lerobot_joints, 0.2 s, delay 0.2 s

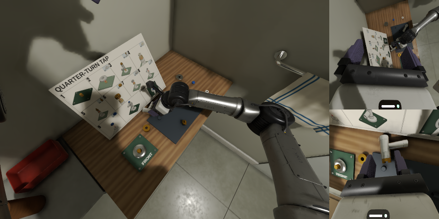R joints 69 28 -79 104 -106 58 10, 509 22 65, 14 58 -80, 90 -40 -13, 48. L joints 98 26 -40 93 -95 100 -4, 530 104 518, 48 -54 -70, -87 -42 -27, 94. Torso joints 264. Base. Head -4 62. Camera 225 -5 575, 47 -4 -88, -8 -100 0
{"right_j1.pos": 69.3, "right_j2.pos": 27.8, "right_j3.pos": -79.4, "right_j4.pos": 104.1, "right_j5.pos": -105.8, "right_j6.pos": 58.5, "right_j7.pos": 9.9, "right_grip.pos": 51, "left_j1.pos": 98.3, "left_j2.pos": 25.8, "left_j3.pos": -40.1, "left_j4.pos": 92.7, "left_j5.pos": -95.4, "left_j6.pos": 99.6, "left_j7.pos": -3.8, "left_grip.pos": 100, "t1.pos": 264.3, "forward.pos": 0.0, "left.pos": 0.0, "turn_left.pos": 0.0, "pan.pos": -4.4, "tilt.pos": 61.6}

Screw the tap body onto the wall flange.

{"right_j1.pos": 67.7, "right_j2.pos": 26.0, "right_j3.pos": -81.6, "right_j4.pos": 101.0, "right_j5.pos": -107.7, "right_j6.pos": 55.6, "right_j7.pos": 8.8, "right_grip.pos": 51, "left_j1.pos": 98.2, "left_j2.pos": 25.9, "left_j3.pos": -40.1, "left_j4.pos": 92.9, "left_j5.pos": -95.4, "left_j6.pos": 99.5, "left_j7.pos": -3.7, "left_grip.pos": 100, "t1.pos": 265.2, "forward.pos": 0.0, "left.pos": 0.0, "turn_left.pos": 0.0, "pan.pos": -4.2, "tilt.pos": 61.5}
